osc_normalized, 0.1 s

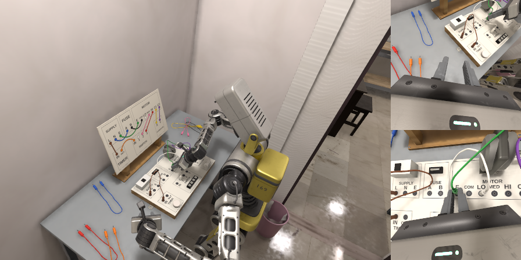R 410 22 917, 60 13 -79, 20 -98 0, 10. L 308 399 1019, 48 -57 -66, -77 -64 0, 36. Base. Camera -47 828 1960, 32 -71 -63, -86 -49 12

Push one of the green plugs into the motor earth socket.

[0.001, 0.000, -0.015, 0.000, 0.000, 0.000, 1.00, 0.000, 0.000, 0.000, 0.000, 0.000, 0.000, 0.35, 0.000, 0.000, 0.000]
